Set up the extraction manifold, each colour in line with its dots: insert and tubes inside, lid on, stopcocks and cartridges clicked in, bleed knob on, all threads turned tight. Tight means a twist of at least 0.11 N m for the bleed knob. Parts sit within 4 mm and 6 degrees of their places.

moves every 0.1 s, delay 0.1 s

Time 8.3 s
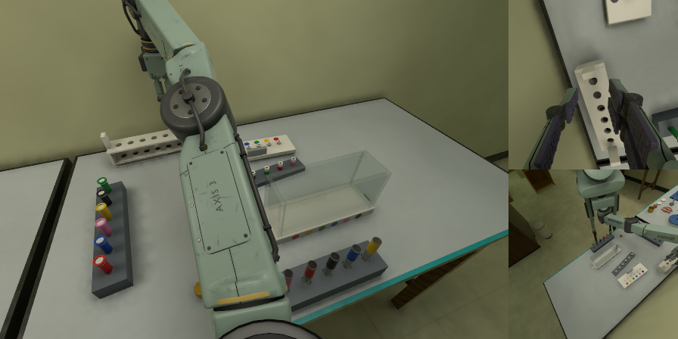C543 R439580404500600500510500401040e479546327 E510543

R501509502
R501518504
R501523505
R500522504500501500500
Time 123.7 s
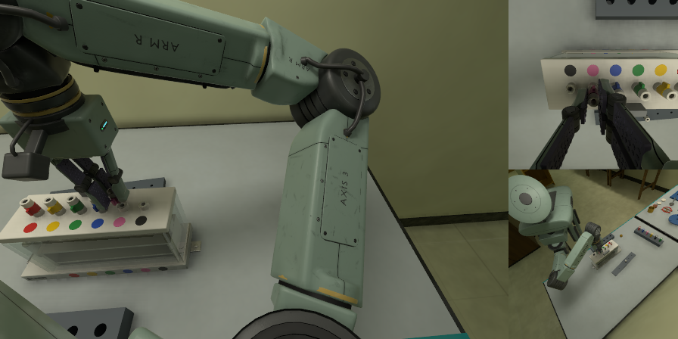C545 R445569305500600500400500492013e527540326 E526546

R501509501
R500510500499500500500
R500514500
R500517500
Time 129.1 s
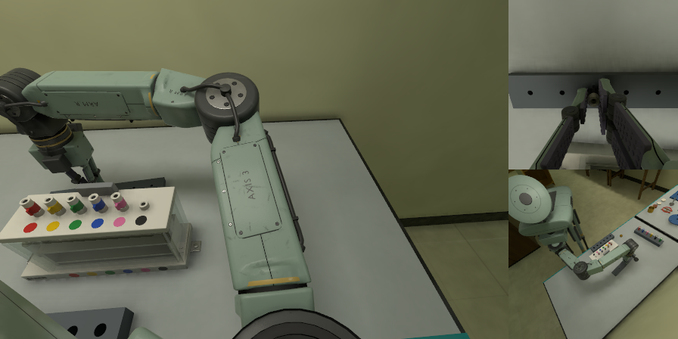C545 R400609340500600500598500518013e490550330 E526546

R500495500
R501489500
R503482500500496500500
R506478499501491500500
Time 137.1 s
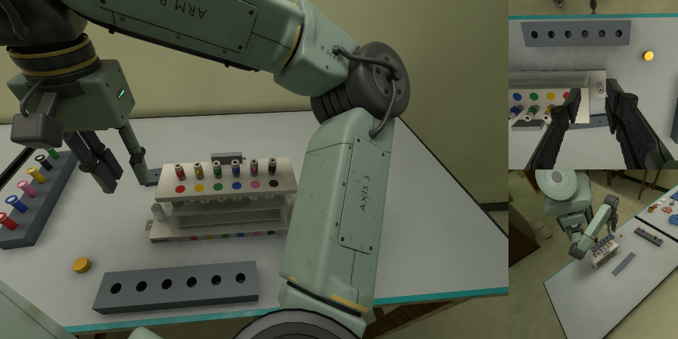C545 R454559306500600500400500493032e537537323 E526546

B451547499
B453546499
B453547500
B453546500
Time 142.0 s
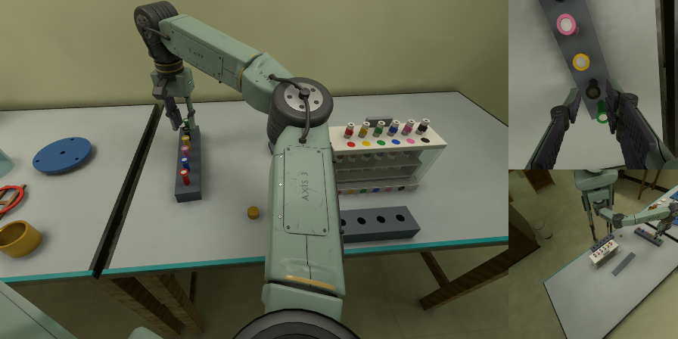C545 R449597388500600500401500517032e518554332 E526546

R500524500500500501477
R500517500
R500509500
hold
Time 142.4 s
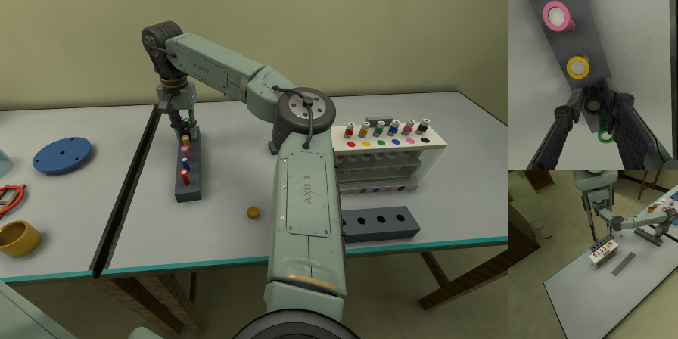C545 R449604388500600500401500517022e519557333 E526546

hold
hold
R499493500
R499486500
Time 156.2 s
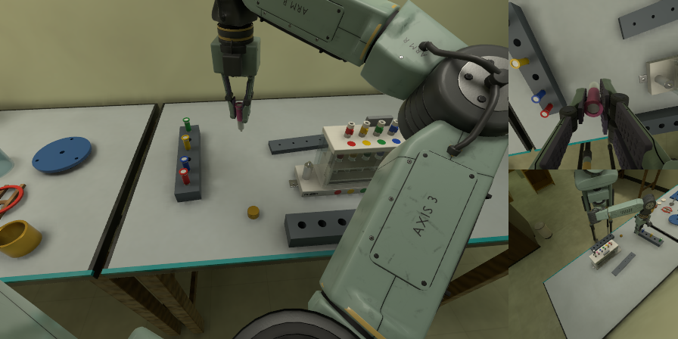C545 R494569365500600500598500480017e558533306 E526546

R573478494499531500500
R574478494499531500500
R573480494500531499500
R572482494500531499500
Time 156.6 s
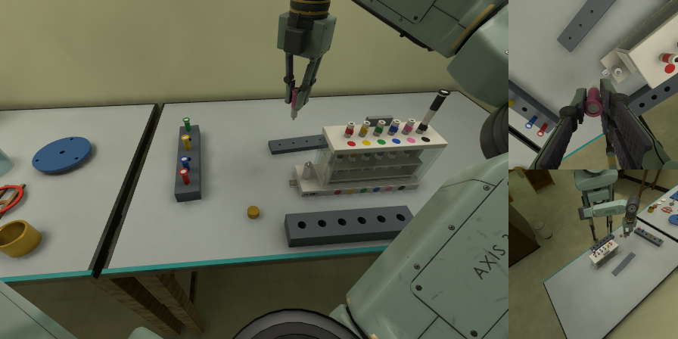C545 R525560363499600500579501439017e570528290 E526546

R571484494500531499500
R568487494500530499500
R565490494499529499500e507499486
R559493495500527500500
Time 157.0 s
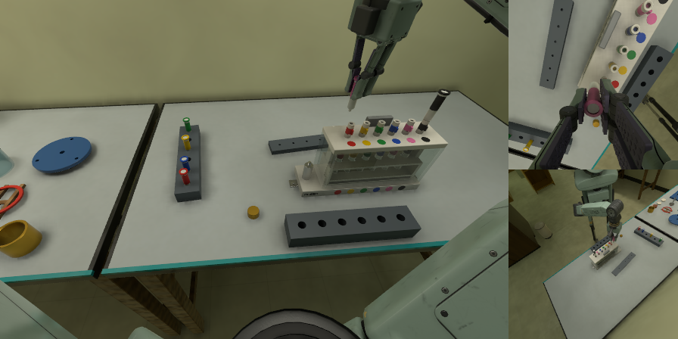C545 R554553361500600500545500411017e574525279 E526546

R554498496500525500500
R548502496500523499500
R537506497500519499500
R528509498500515499500
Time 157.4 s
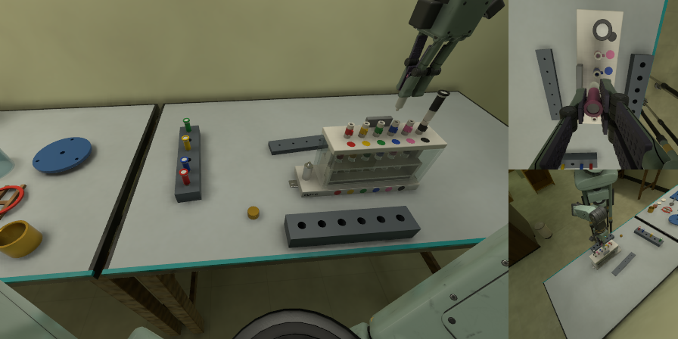C545 R577552359499600500510500400017e576526276 E526546

R518512500500511499500
R509512501500507499500
R503508501
R500503501500501500500
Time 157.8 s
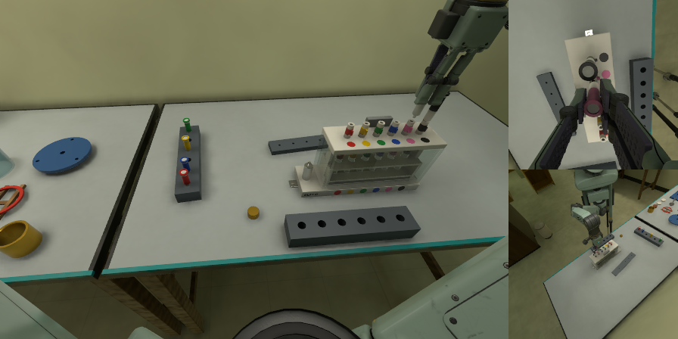C545 R585556358500600500492500400017e578528274 E526546

hold
hold
R499501501
R499503501
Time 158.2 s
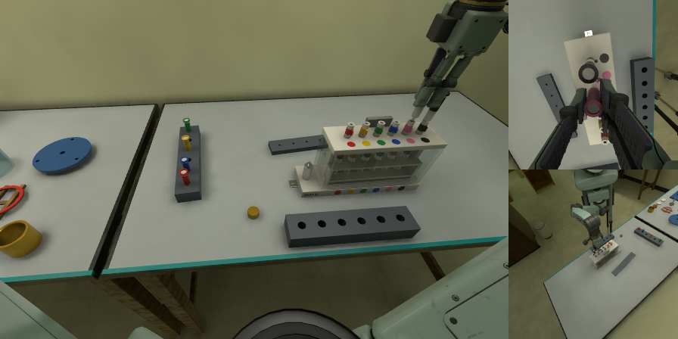C545 R585557359500600500491500400017e578528274 E526546

R499507501
R500511500
R500516500
R501521500500500501500
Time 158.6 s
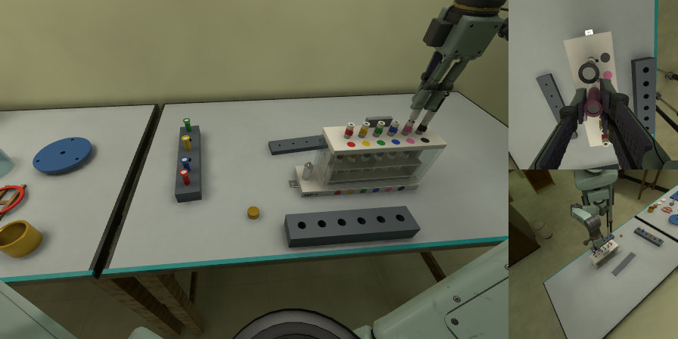C545 R585559359501600501492501400017e579529274 E526546

R502521501
hold
hold
R503507501
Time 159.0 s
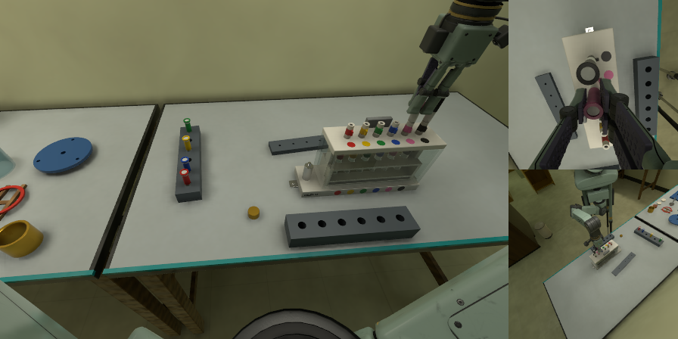C545 R585561359500600501492501400017e580530274 E526546

R503501501499500500511
R503500501
R501499500
hold
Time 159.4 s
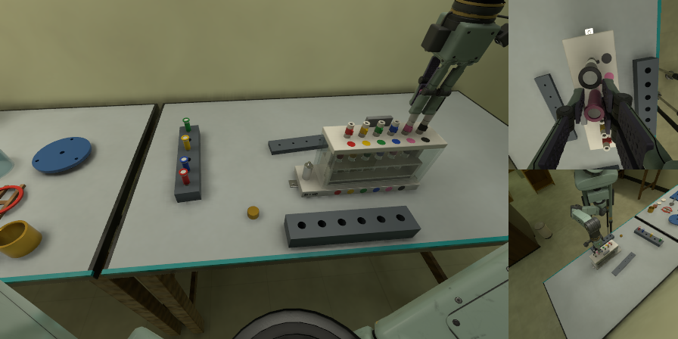C545 R585561359499600500492500400026e579529274 E526546

hold
hold
R493497501
R485494502
R476492503500499500500e497498504
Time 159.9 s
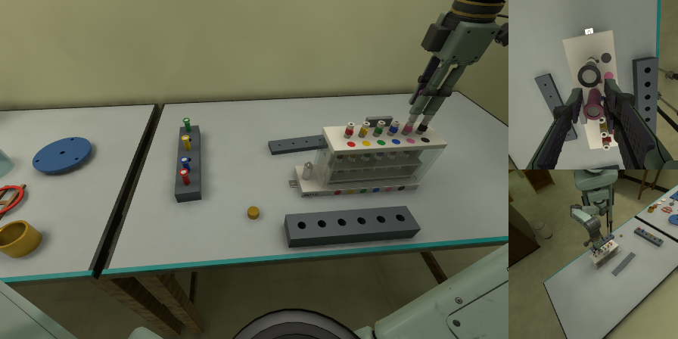C545 R584560359500600500492500400028e579529274 E526546

R471493503500497500500e500505507
R464496503500493500500e500505507
R458500502500490500504e498501506
R452504501500488500500
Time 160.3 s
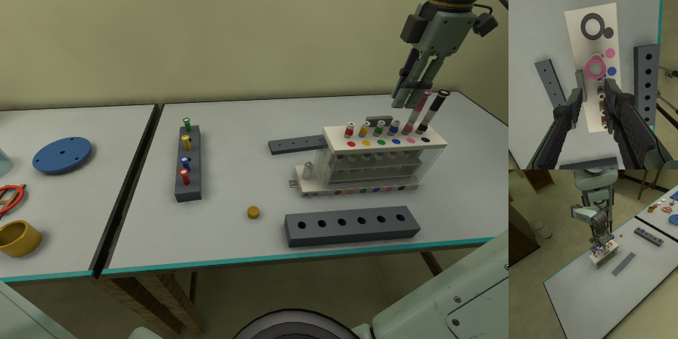C545 R573557360500600501496501400028e578529276 E526546

R449508500500486500500
R445511500499483501500
R441514500499481501500
R438516499500479501500
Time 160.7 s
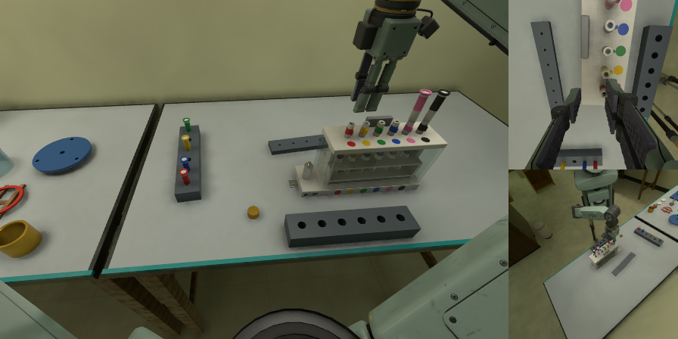C545 R549561360500600500520500402032e576529280 E526546

R438518498500478500500
R437519498500477500500
R437520498500478501500e489509528
R435521498500477501500e486512532
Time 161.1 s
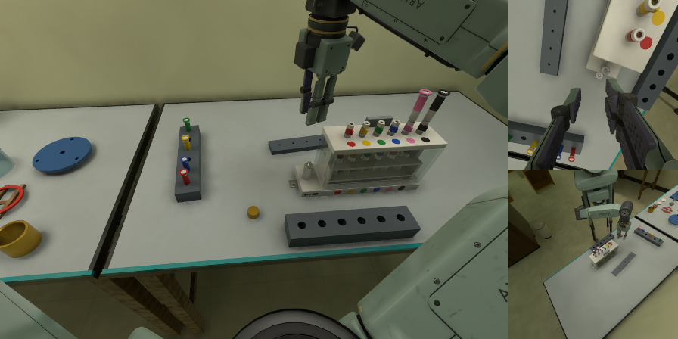C545 R526567359501600500546500411032e574530286 E526546

R437521498500477501500e484522540
R437522498500476501500e480523542
R439522498500477501500e476517538
R441521497500478500500e471511534
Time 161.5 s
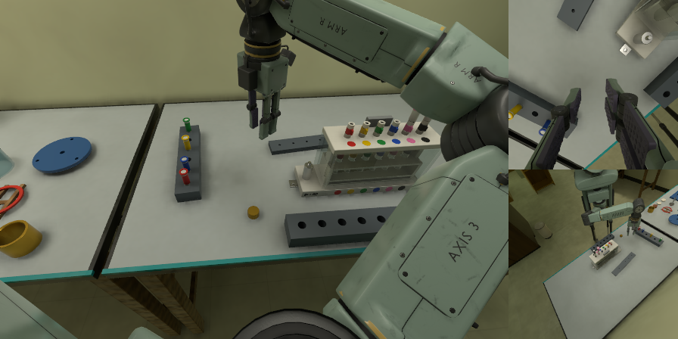C545 R500576358500600500573500431032e567538302 E526546

R443521497500479500500
R445520498500479500500
R449519498500481501500
R453517498500482501500
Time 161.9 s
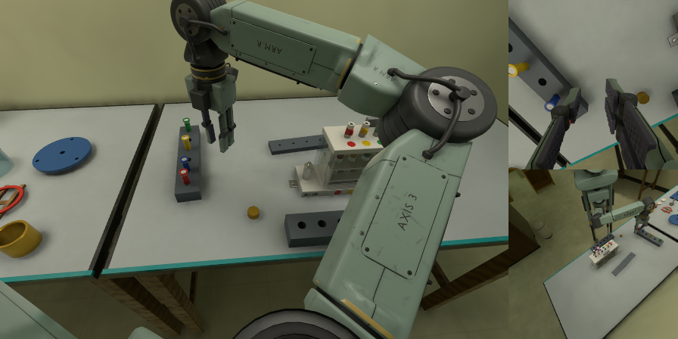C545 R476585357501600500590499457032e553541315 E526546

R459516498500484501500
R466512499501487501500
R475509499501491501500
R487505499500495500500
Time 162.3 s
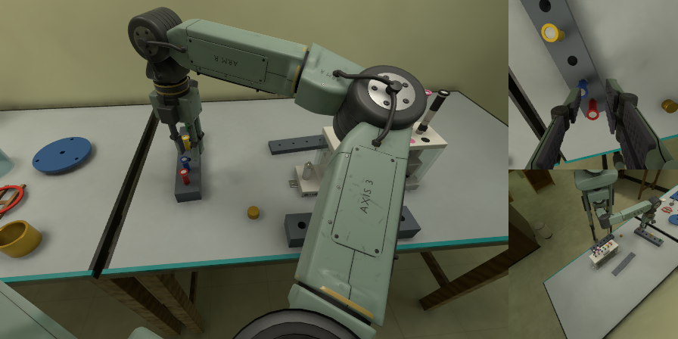C545 R458591356500600500598500479032e541545323 E526546

R495502500
hold
hold
R501500500
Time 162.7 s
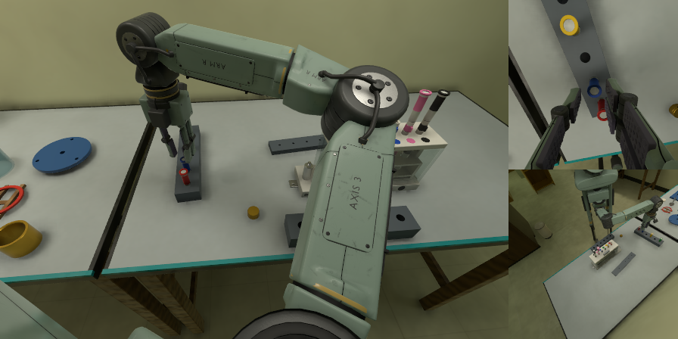C545 R455593356500600500599500483032e538545324 E526546

hold
R501500500
R501500500
hold
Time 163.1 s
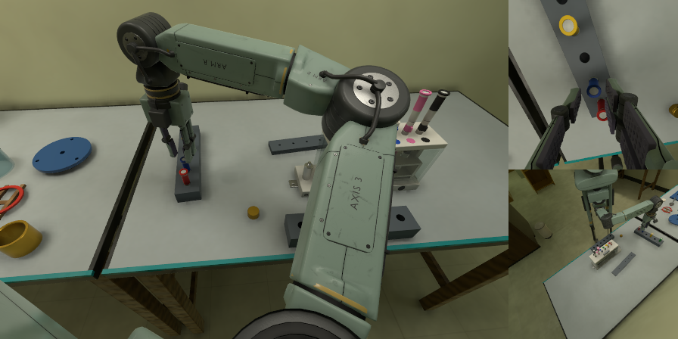C545 R455593356500600500599500483032e538545324 E526546

hold
hold
R500510500
R500520499
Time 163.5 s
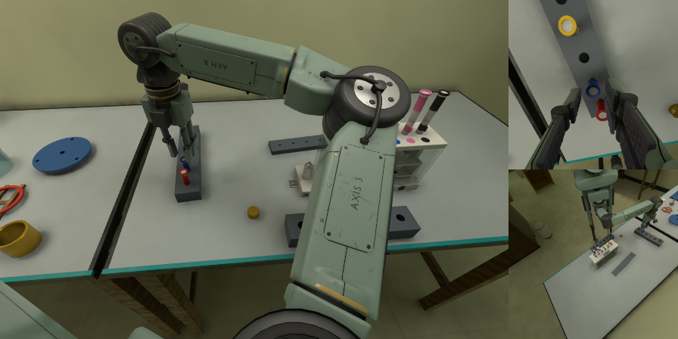C545 R455593356500600500599500483032e539545324 E526546

R500526500
R499524500501500501478
R500517500
R500508500500500500500
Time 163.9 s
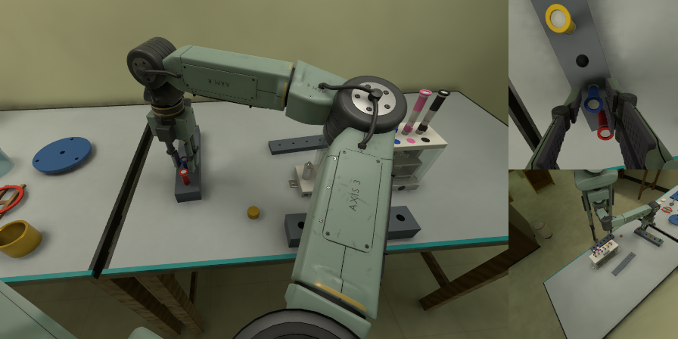C545 R455603356500600500599500483028e540549325 E526546

hold
hold
hold
hold
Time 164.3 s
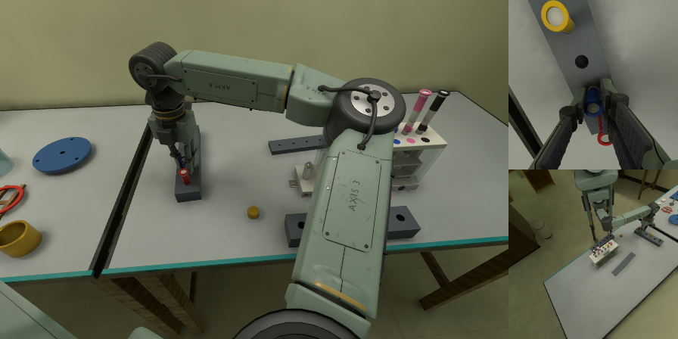C545 R455604356500600500599500483017e540550326 E526546

R499494499
R499487499500499500500
R499480500500500500500
R500476500500501500500
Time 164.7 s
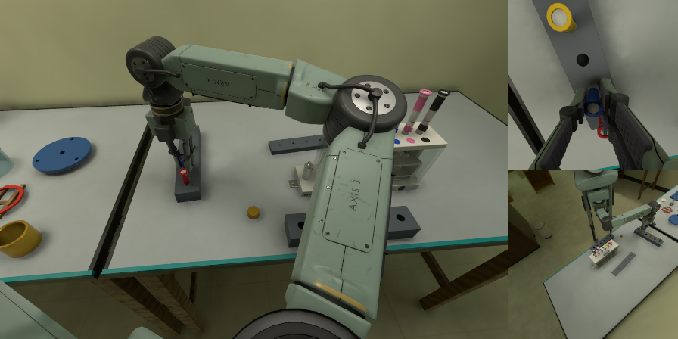C545 R455600355500600500599500484017e540549325 E526546

R505474501500504500500
R511472503500507500500e505490494
R522471504500510500500
R532472503500513500500
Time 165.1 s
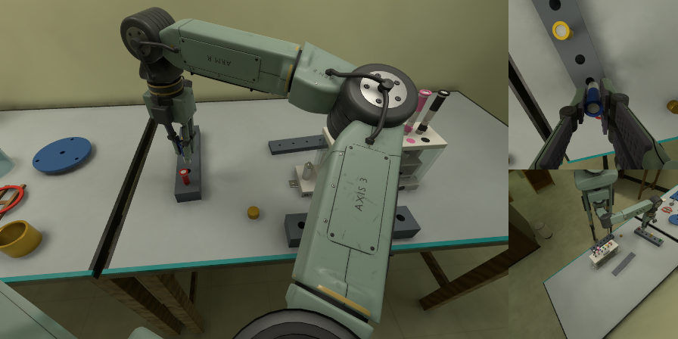C545 R458589356500600500597500477017e540544323 E526546

R542471502500516500500
R549471501500517500500
R556471502500519500500
R561472501499520499500
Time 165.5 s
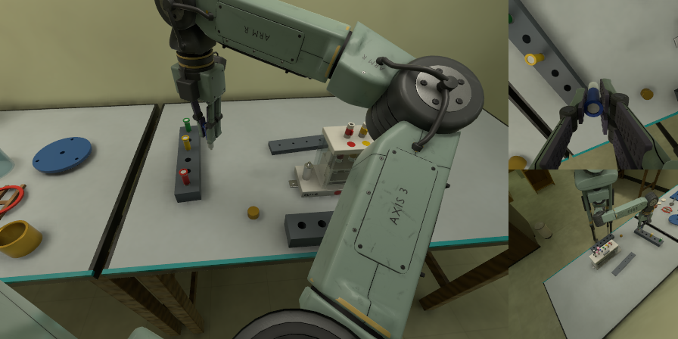C545 R476577357499600501589501455017e551539315 E526546

R566472501499522499500
R568473500499522499500e531493466
R571474500500523500500e529495465
R572475500500523500500e525494465
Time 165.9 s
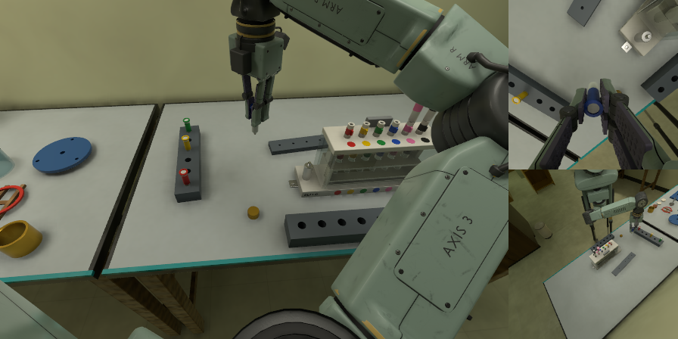C545 R503566358499600500571501430017e565534301 E526546

R573477500500523499500e520493466
R572479499499523499500e516494470
R570482500499522499500
R571483500500522499500
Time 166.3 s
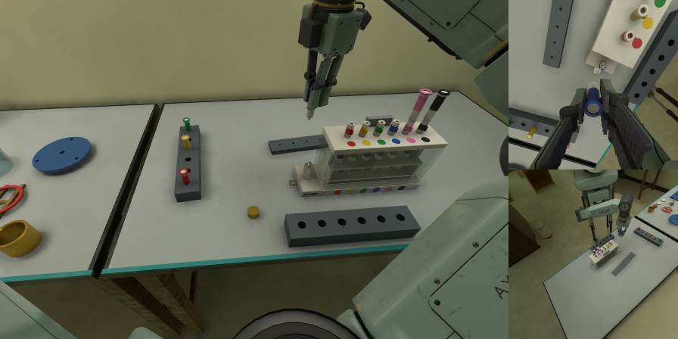C545 R533556358499600500544500410017e574532288 E526546

R566487499500521499500
R561491499500520499500
R555497500500519499500
R550501500500517499500
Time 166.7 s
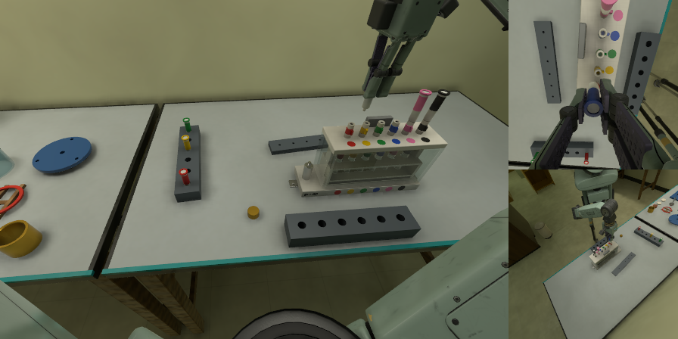C545 R560551357499600500516500401017e578530279 E526546

R541506500500514499500
R532510501500512499500
R519513502500509499500
R510513502500507499500
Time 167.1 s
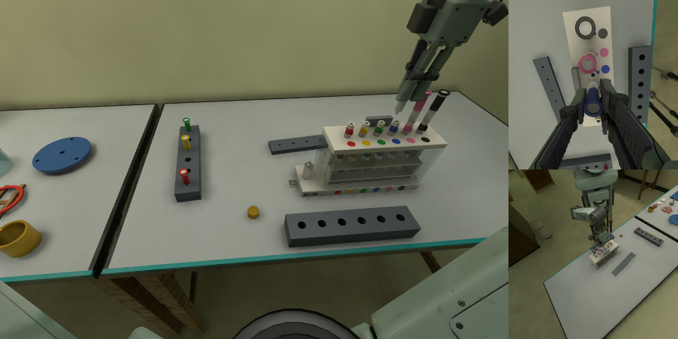C545 R575554358500600500496500400017e579531276 E526546

R503508501
hold
hold
R500500500
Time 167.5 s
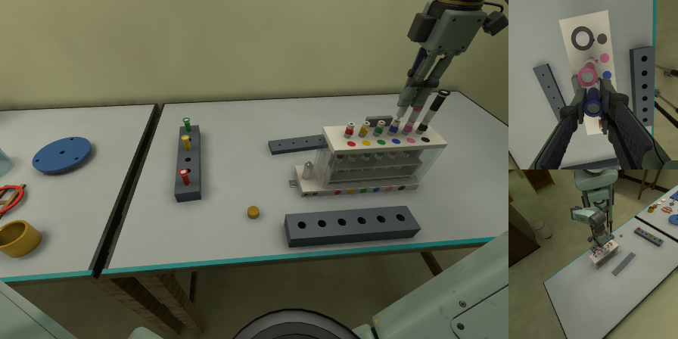C545 R577557358501600500492500400017e580532276 E526546

hold
R500502499
R499504499
R499507499500500501500
R500510500
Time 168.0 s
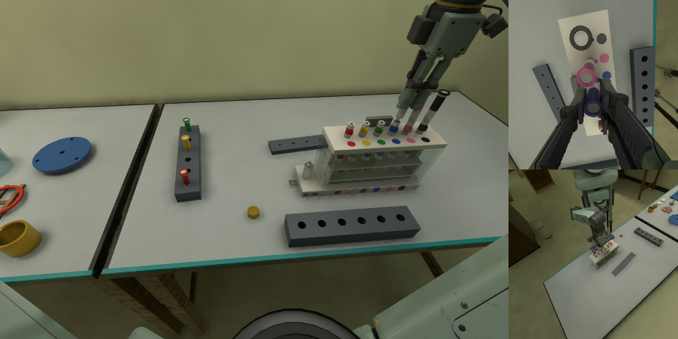C545 R577558358500600500492500400017e581533275 E526546

R500516500
R500521500e508513497
R501521501
hold
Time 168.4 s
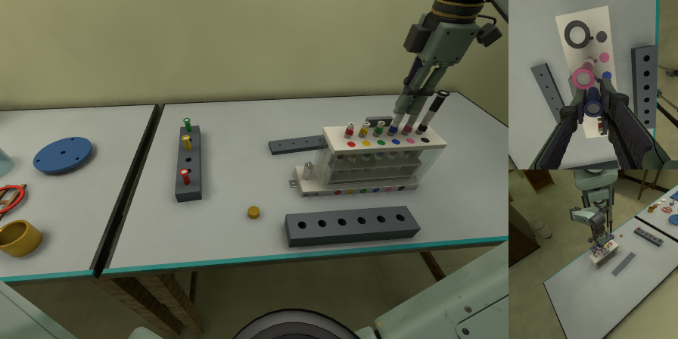C545 R577560358500600501492501400017e583535275 E526546

hold
hold
R502507501
R502501501499500500511
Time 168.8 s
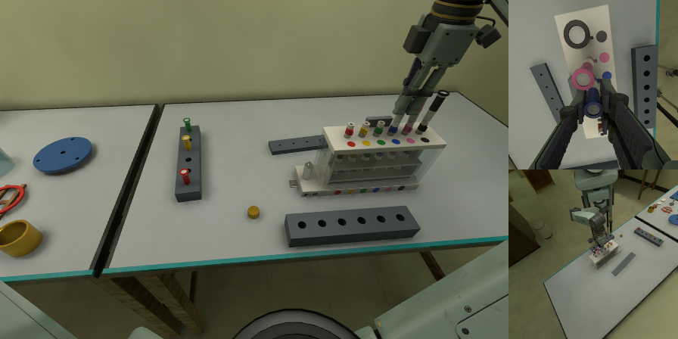C545 R577561358500600501492501400017e583535275 E526546

R501499501
hold
R500499500
hold
